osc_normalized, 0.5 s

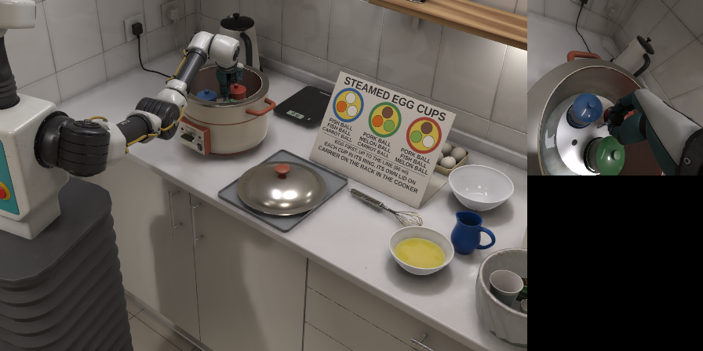R 722 -146 165, 0 0 -100, 92 38 0, 0, tips 14 38 123, 24 57 125, 7 51 124, -10 43 56, -22 41 51. Base. Camera -952 -1046 1236, 73 34 -59, 42 -91 0

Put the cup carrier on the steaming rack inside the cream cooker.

[0.003, 0.000, 0.072, 0.000, 0.000, 0.000, 0.31, -0.015, -0.198, 0.028, 0.020, 0.174, 0.018, 0.005, 0.160, 0.010, 0.002, 0.001, 0.017, 0.001, -0.009, 0.019, 0.000, 0.000, 0.000]
